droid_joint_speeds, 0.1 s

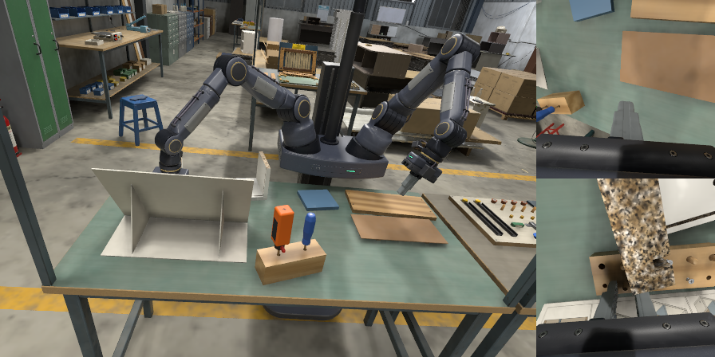R joints 47 47 -7 69 -9 49 -47, 396 -620 48, 0 0 -100, -2 100 0, 22. L joints -2 26 -4 110 9 40 -8, 448 143 196, 9 -41 -91, 0 91 -41, 0. Torso joints 591. Base. Camera 1297 -367 682, -87 7 -49, 2 99 11

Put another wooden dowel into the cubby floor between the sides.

[0.00, 0.00, 0.00, 0.00, 0.00, 0.00, 0.00, 1.00, 0.00, 0.00, 0.00, 0.00, 0.00, 0.00, 0.00, 1.00, 0.000, 0.000, 0.000, 0.00]
